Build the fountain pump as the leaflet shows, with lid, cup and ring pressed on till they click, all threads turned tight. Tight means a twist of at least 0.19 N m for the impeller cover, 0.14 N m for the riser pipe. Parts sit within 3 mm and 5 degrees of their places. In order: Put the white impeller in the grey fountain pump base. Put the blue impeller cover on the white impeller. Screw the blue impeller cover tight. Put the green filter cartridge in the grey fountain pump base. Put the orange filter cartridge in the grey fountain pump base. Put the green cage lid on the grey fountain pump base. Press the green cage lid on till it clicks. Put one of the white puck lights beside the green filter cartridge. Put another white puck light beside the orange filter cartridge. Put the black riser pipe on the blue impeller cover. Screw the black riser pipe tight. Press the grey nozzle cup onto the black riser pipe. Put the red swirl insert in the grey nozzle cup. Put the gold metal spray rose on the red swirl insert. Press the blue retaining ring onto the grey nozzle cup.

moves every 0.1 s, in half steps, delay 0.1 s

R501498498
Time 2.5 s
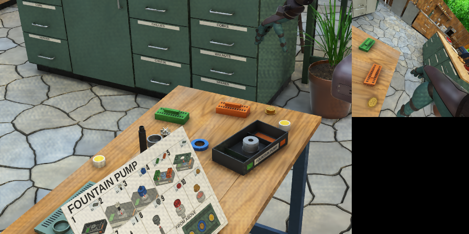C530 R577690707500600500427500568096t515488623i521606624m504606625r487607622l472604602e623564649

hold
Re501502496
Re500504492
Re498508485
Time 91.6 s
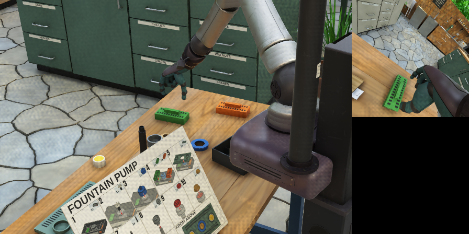C530 R487726685500600500411500546047t515505625i515589626m506544575r490540566l478539560e542605627

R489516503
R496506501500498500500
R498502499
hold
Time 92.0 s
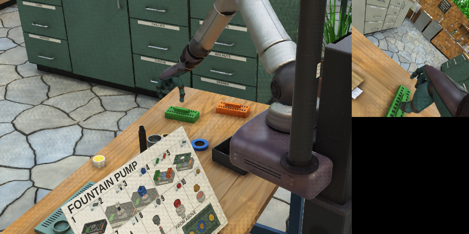C530 R485728686500600500409500542047t515505625i515589626m506544575r490540566l478539560e541609629

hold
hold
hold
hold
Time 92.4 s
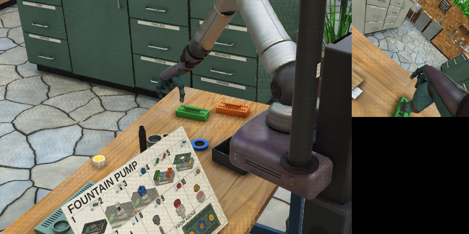C530 R485728686500600500409500542047t515505625i515589626m506544575r490540566l478539560e541609629

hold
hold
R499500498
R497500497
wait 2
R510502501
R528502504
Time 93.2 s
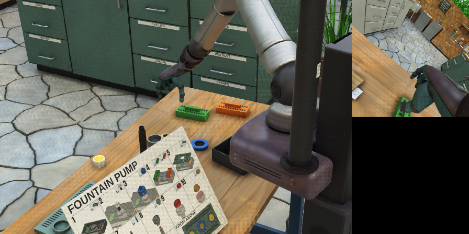C530 R485728686500600500409500542047t515505625i515589626m506544575r490540566l478539560e541609629

R550502508
R566500510
R574500510
R574500510
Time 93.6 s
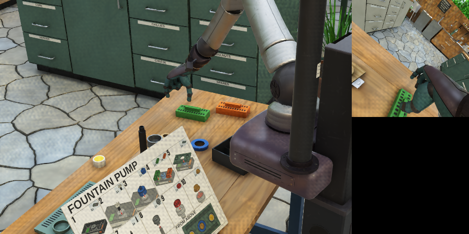C530 R494728687500600500409500542047t515505625i515589626m506544575r490540566l478539560e546609630

R560500508
R543500504
R523500500
R510500501
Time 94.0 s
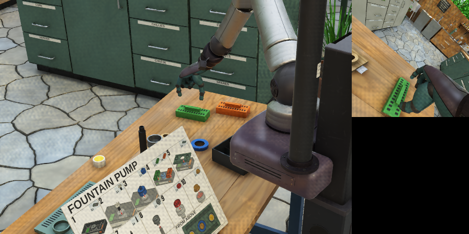C530 R504729689500600500409500542047t515505625i515589626m506544575r490540566l478539560e553608632

hold
hold
hold
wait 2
R498516499e500512508
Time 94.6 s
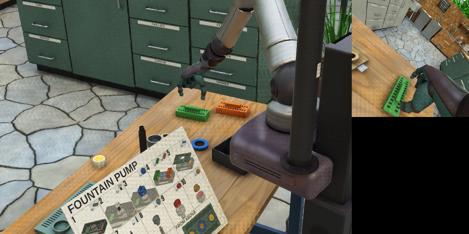C530 R504729689500600500409500542047t515505625i515589626m506544575r490540566l478539560e554608632

R498534499500502500500e501524517
R500552500e508536525
R501560498e513544528
R501554498e513542527
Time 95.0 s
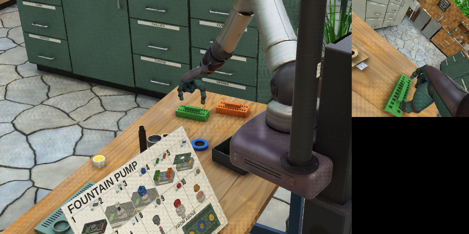C530 R504734689500600500409500542047t515505625i515589626m506544575r490540566l478539560e554611634

R499542498e511532520
R498524499e507520512
Re505510505
hold
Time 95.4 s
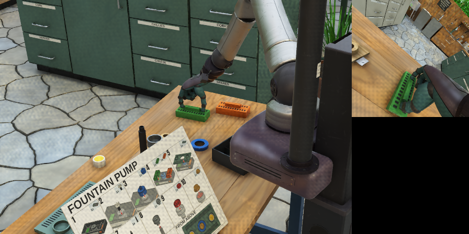C530 R505741689500600500409500542047t515505625i515589626m506544575r490540566l478539560e555616637

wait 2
Rt500505500i500496500
hold
Ri500496500
Rt500504500i500496500
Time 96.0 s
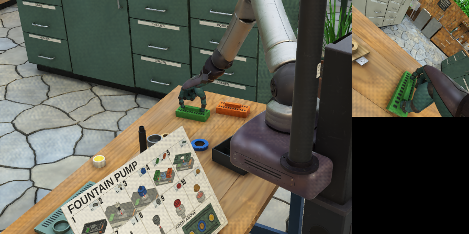C530 R505741689500600500409500543042t515508625i515586626m506544575r490540566l478539560e556617638

Ri500496500
Rt500503500i500496500
Rt500499500i500499500
Rt501515499i501485499m500500498r500500499l501500499
Rt502530495i503471494m500500497r500500497l501500497
Rt503541490i504461489m500500497
R499496498m500500497r500500497l501500497
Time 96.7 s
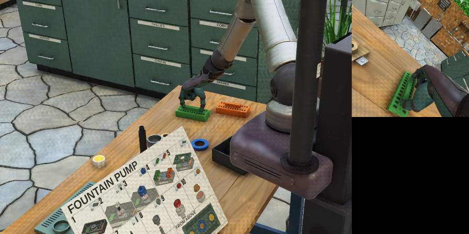C530 R505741689500600500409500542036t515512625i515581626m506544572r490540564l479539558e556617638

R499480498t503542488i505460488m500500497r500500497l501500497
R498460499m500500497
R498446499m500500497r500500497l500500498
R498444499i501459487m500500497r500500497l500500498
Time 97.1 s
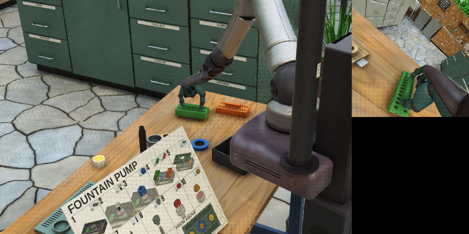C530 R505737689500600500409500542034t513513625i521581626m506544569r490540561l479539555e555615636

R499460498t507540488m500500497
Rt510540488i494459486m500500497r500501498l500501498
Rt517539488i483461485m501500497r500501498
Rt520538488i481460484m500501498
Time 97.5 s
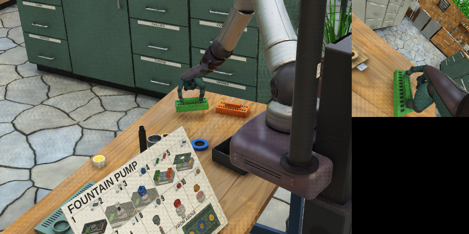C530 R504731689500600500409500543029t505517623i537577625m506544565r490540558l479540552e554609633

Rt521539488i490458484m500501498r499501499l500501499
Rt511541487i502460487
Rt500541488i504461488r500497504l502499505
Rt493540489i507463489r500497504l502499505
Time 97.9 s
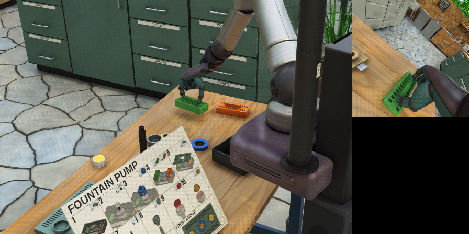C530 R505731689500600500409500543034t529513624i513579625m506545563r490541557l478541551e554609633

Rt491539489r500497504l502498504
Rt492539489i505462489r500497503l502498503
Rt497539489r500497503
Rt502539489r500497503l502498503
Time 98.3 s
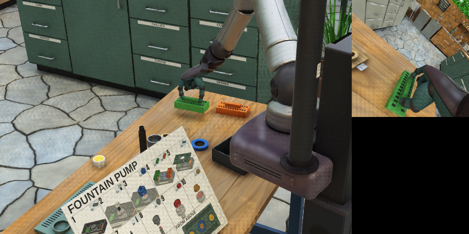C530 R505731689500600500409500542035t519513624i517581626m506545563r490537563l480538557e554609633

hold
hold
hold
hold
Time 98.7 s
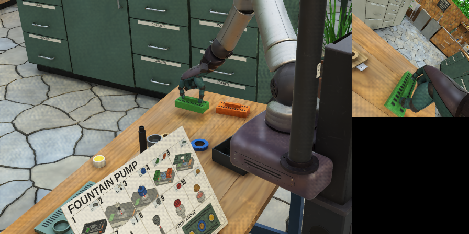C530 R505731689500600500409500542035t521513624i514581625m506545563r491535565l481536559e554609633

R500490500
R500482500
R498478499
R499480498
R499486498
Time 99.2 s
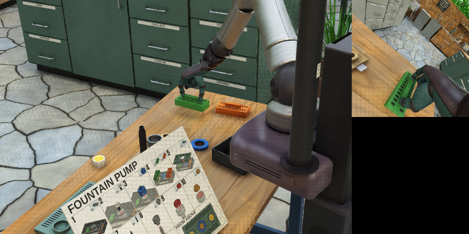C530 R505729689500600500409500542035t521513624i514581625m506545563r491535565l481536559e554608632

hold
hold
hold
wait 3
B497503500
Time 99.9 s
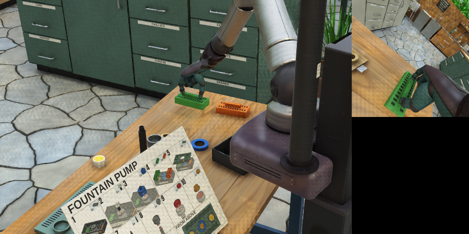C530 R505727689500600500409500542035t521513624i514581625m506545563r491535565l481536559e554607631

B489512500
B479524500
B470534500
B464539500
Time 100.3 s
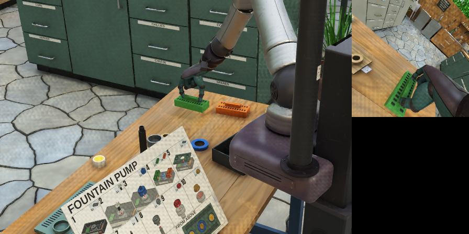C530 R504728683500600499409500542035t521513624i514581625m506545563r491535565l481536559e553607624

B463540500
B468536500
B475527501
B485516501
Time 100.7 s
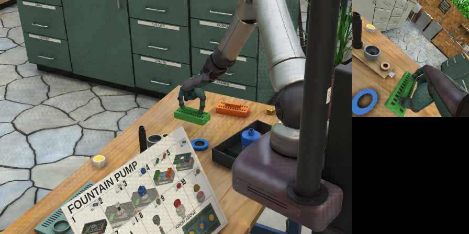C530 R504727659500600500410500543035t521513624i514581625m506545563r491535565l481536559e553607602

hold
R503500505
hold
hold
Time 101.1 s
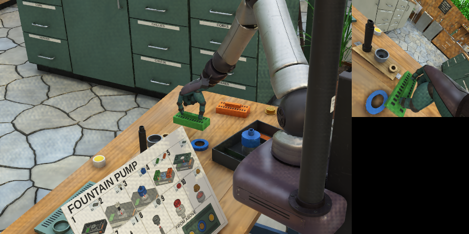C530 R504728654500600500409500542035t521513624i514581625m506545563r491535565l481536559e553607596

hold
hold
hold
hold
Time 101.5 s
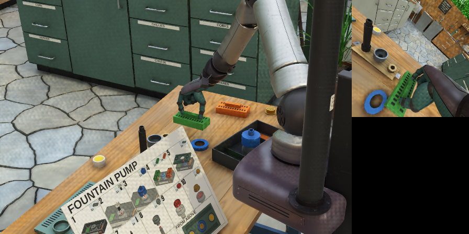C530 R504728654500600500409500542035t521513624i514581625m506545563r491535565l481536559e553607596

R507484490500502500500
R514468479500506500500
R531456457500510500500
R547452434500512500500
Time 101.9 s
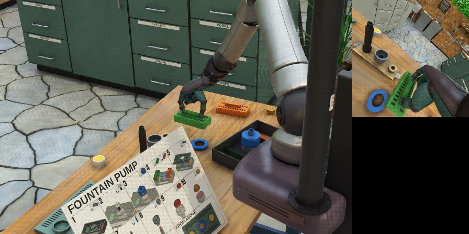C530 R505725653500600500410500544035t521513624i514581625m506545563r491535565l481536559e554605595

R562460413500514500500
R569470403501514498500
R570482397501516498500e591456455
R570490397501514498500e588466458
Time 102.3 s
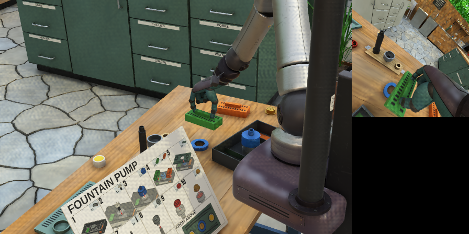C530 R515718639500600500414500551035t521513624i514581625m506545563r491535565l481536559e565594587

R567500400498514499500e553468459
R564506406498512499500e509468459
R558514410498512499500e471470463
R557522414501514498500e447476473
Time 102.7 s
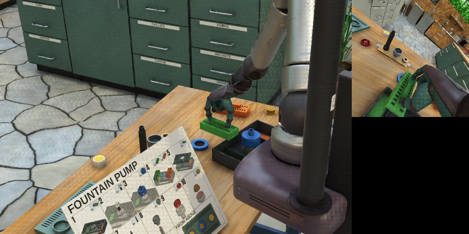C530 R527718623500600500419501558035t521513624i514581625m506545563r491535565l481536559e575588580

R552526425501512498500e440488485
R540528447501510498500e441502502
R526524468e454510510
R513516485
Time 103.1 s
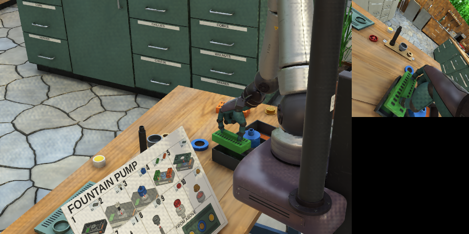C530 R535723611501600500423501564035t521513624i514581625m506545563r491535565l481536559e566586577

hold
hold
hold
hold
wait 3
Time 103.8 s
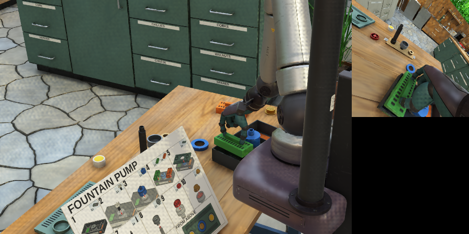C530 R536725610502600500423501564035t521513624i514581625m506545563r491535565l481536559e563587578

hold
hold
R502498499
hold
R504498499
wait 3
R500508500502496501500
R502520501504492501500e481520522
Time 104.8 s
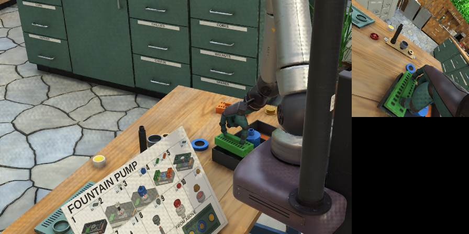C530 R536725610502600500423501564035t521513624i514581625m506545563r491535565l481536559e563587578

R502532501e464528532
R502536499e453534533
R501538498e447536533
R501538498e445540532
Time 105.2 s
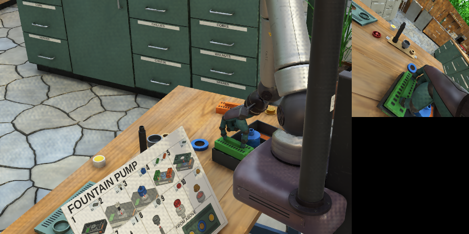C530 R536729611501600501421500561035t521513624i514581625m506545563r491535565l481536559e558591582

R501538498e444542530
R501538498e445542526
R502532499501500498500e451538520
R502524499e461530514
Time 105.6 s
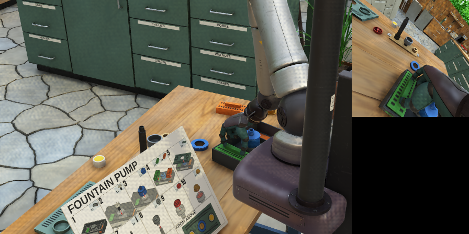C530 R536736611501600501421500561035t521513624i514581625m506545563r491535565l481536559e549598588

Re478518506
R501506498
hold
hold
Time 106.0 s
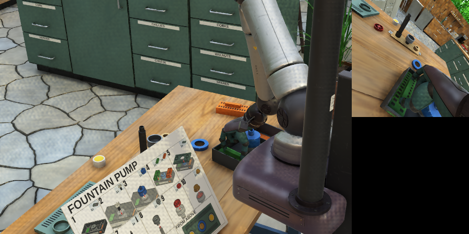C530 R536739611502600501421500561035t521513624i514581625m506545563r491535565l481536559e544601589

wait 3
Rt500520497i503480497r500499501l500499501
Rt500499500i500499500r500500499l500501500
Rt500498500i500502500r500500499l500501500
Rt500496500i500504500r500500499l500501500
Rt498490499i500510500m500499503r500501500
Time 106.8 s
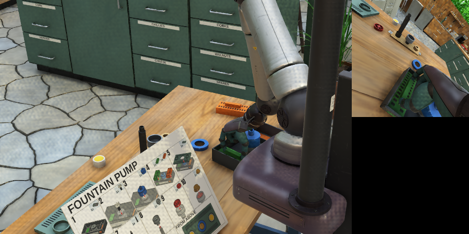C530 R536739611502600501421500561038t521510624i514582625m506545563r491535565l480536559e544601589

Rt496490500i501512500m500499507r500502502l500501500
Rt495495500i501512500m500499509r500503502
Rt496500500i502507499l500501500
R502492499t498503500i501500500m500500505l500501500e493496494
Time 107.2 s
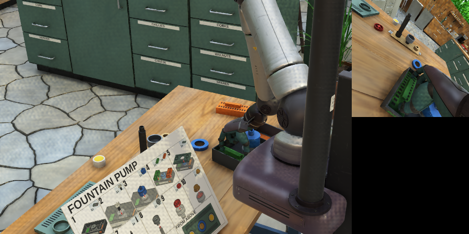C530 R536739610502600501421500561053t518501624i514594625m506543569r491537566l480537559e544602589

R502478499t499502500i500494500r499502500e484484481
R501462498i499493500l500501500e484470467
R500448500i500495500e498456456
R502438507r500501499l500501500e516446449
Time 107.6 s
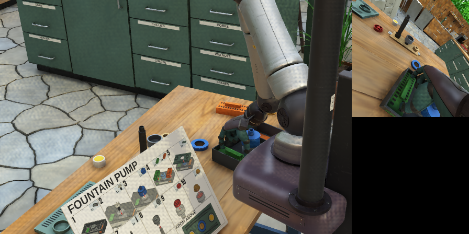C530 R536736611502600501421500561049t515503624i515591625m506543574r490539567l479538559e542599587

R503430519500498500500e533440443
R506428547499494502500e541448451
R508432581499492502500e542464468
R513442610500490500500e541484493
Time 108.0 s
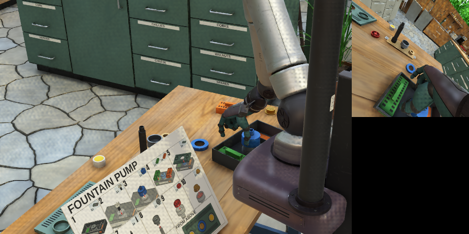C530 R536726614501600501420500560048t515504624i515589625m506543574r490540566l479539559e546590578

R515454627500488500500
R514466635500488500500
R514476635498488499500
R514484635498490499500
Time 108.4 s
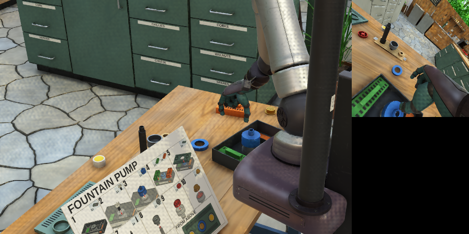C530 R538717634501600501416500555048t515504624i515589625m506543574r490540566l479539559e552589579

R514490635500490500500
R516496637499490502500
R514502637501488502500e499582572
R514510637499488502500
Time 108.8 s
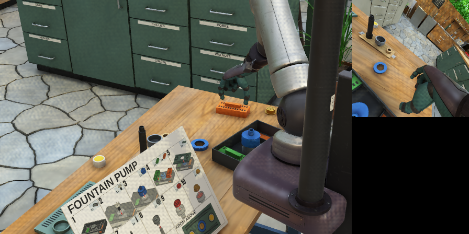C530 R540715657501600500413501549048t515504624i515589625m506543574r490540566l479539559e551599589

R512520634502488501500
R512532628502490501500
R511546615502490501500
R508552590502492501500
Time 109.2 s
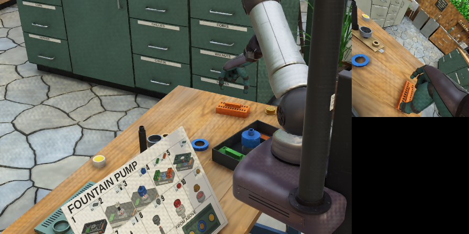C530 R541718681500600500410500543048t515504624i515589625m506543574r490540566l479539559e552616602

R505552557
R502538530502498501500
R501520511
hold
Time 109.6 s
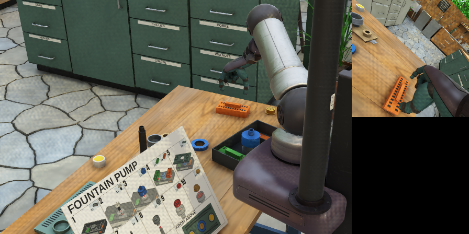C530 R542727693500600499408500540048t515504624i515589625m506543574r490540566l479539559e556633609

hold
hold
hold
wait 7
R499498496
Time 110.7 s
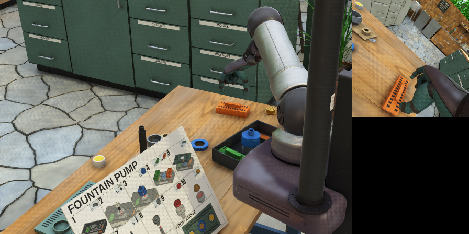C530 R543728694500600500408500540048t515504624i515589625m506543574r490540566l479539559e557634610

hold
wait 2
R499512498
R499530498
R499550496
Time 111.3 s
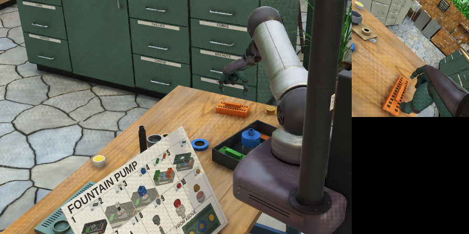C530 R542729693500600500408500540048t515504624i515589625m506543574r490540566l479539559e556634610

R499558496
R499554496
R501540498e498534506
R501522498
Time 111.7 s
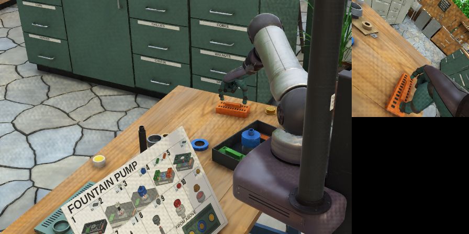C530 R542738693500600500408500540048t515504624i515589625m506543574r490540566l479539559e557640611

hold
hold
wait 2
Rt500505500i500494500
hold
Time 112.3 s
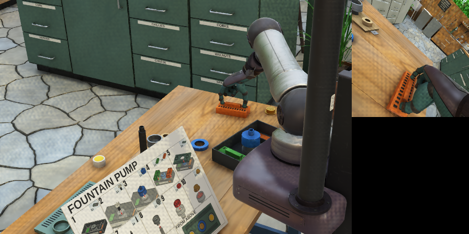C530 R542741693500600500408500540048t515504624i515589625m506543574r490540566l479539559e557643612

Rt500505500i500494500
Rt500505500i500494500
hold
Rt500504500i500501500
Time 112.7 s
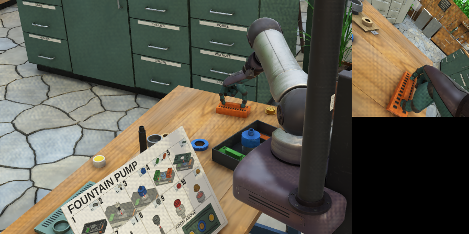C530 R542741693500600500408500540038t515509624i515582625m506543574r490540566l479539559e557643612

Rt500513499i501486499m500500499r500500499
Rt502528496i503471495m500500497r500500497l500500498
Rt503539490i505459488
Rt503539490i504461488m500500497r500500497l501500497
R501488498t503542489i502460487m500500497r500500497
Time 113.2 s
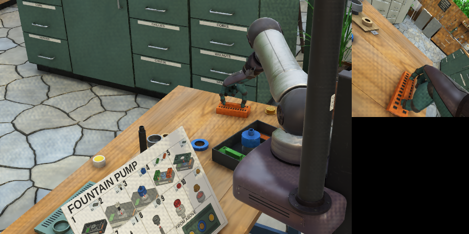C530 R542741693500600500408500540035t515512624i520580626m506543571r490540563l479539557e557642612

R501468498t505541489m500500497l501501497
R501450498m500500497r500500497
R499440496
R499448496m500500497r500501497l500500498
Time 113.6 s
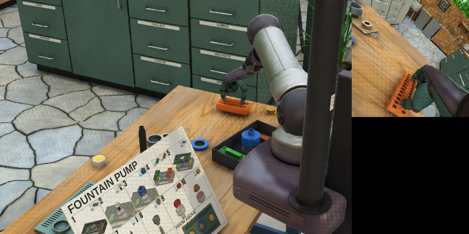C530 R542736693500600500408500540035t516512625i513579625m506544567r490540560l479540554e557640611

hold
Rt502541488m500500497r500501498l500500498
hold
Rt501541488m500501498r499501498l500501499
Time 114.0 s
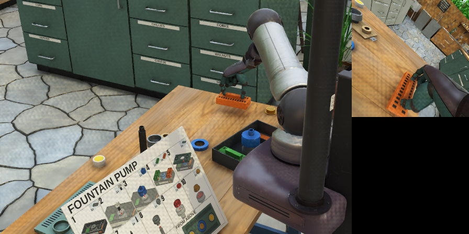C530 R542731693500600500408500540035t516512625i513580625m506544564r490541558l479540552e556635610

R501496498
Rm500501499r500497504l501499505
Rr500497504
Rr500497504
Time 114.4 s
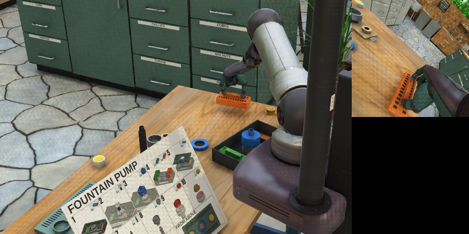C530 R542731693500600500408500540036t515512624i514580625m506545563r490540559l479540554e556635610

Rt503541488r500497503l502498503
Rr500497503
Rr500497503l502498502
Rt504541489r500497503l502498503
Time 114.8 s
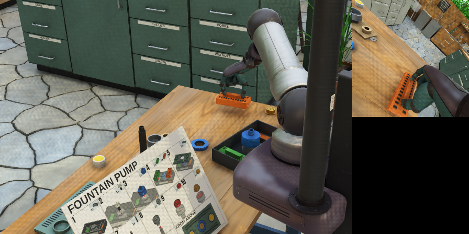C530 R542731693500600500408500540036t515512624i514580625m506545563r490536563l480537558e556635610

hold
hold
hold
R503480490500502500500
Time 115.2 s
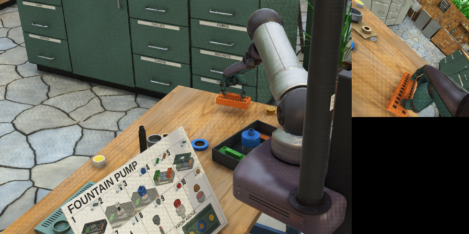C530 R542731693500600500408500540036t516512624i514580625m506545563r491534566l481535560e556635610

R508464477500506500500
R519446453500512500500
R533444426500516500500e488398459
R542448402498520499500
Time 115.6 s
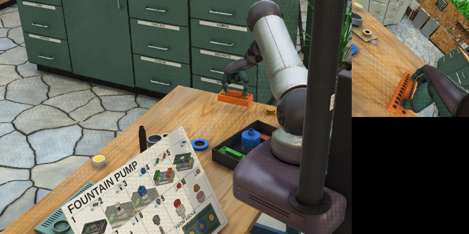C530 R544725689500600500410500544036t516512624i514580625m506545563r491534566l481535560e556629608

R548458387498522499500
R552470380498522499500
R553482376498522499500
R553492376498522501500e518428449
